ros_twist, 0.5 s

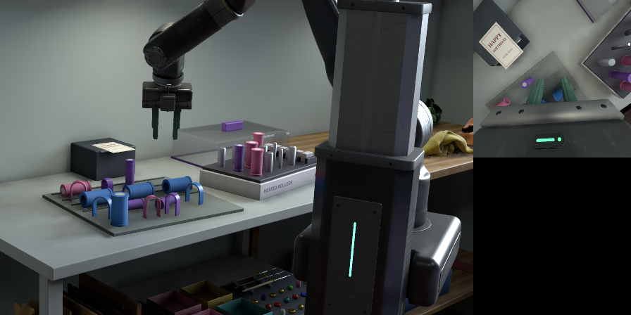R 181 558 133, 23 13 -97, 51 -86 0, 34. Base. Camera -1404 -274 514, 90 37 -23, 39 -92 6

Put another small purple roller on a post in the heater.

twist: {linear: {x: -0.092, y: 0.114, z: -0.059}, angular: {x: 0.00, y: 0.00, z: 0.00}}
gripper: {position: 0.034}
cmd_vel: {linear: {x: 0.000, y: 0.000}, angular: {z: 0.000}}
